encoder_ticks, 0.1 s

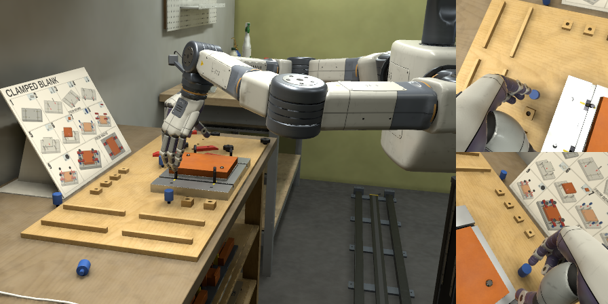R joints 77 50 -72 87 79 -56 18, 660 -222 114, -1 17 -99, 93 36 5, 22, tips 15 21 125, 15 72 126, 6 44 74, -10 40 66, -21 39 60. L joints 91 21 -82 80 79 -90 102, 612 27 143, -24 -44 -87, -70 -53 47, 96, tips 15 13 123, 21 -106 124, 4 -107 125, -13 -107 122, -28 -105 102. Torso joints 666. Base. Camera 493 1222 494, 2 -96 -29, -100 -3 3
2927,2618,1224,3040,2947,1405,2250,22,15,21,125,15,72,126,6,44,74,-10,40,66,-21,39,60,3082,2286,1111,2957,2946,1028,3205,96,15,13,123,21,-106,124,4,-107,125,-13,-107,122,-28,-105,102,666,0,0,2048

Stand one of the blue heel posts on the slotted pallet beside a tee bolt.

2950,2547,1206,2954,2891,1398,2192,22,16,21,124,15,72,126,6,44,74,-10,40,66,-21,39,60,3094,2399,1108,3058,2891,1085,2953,96,15,13,123,21,-106,124,4,-106,125,-13,-107,122,-28,-104,102,666,0,0,2048
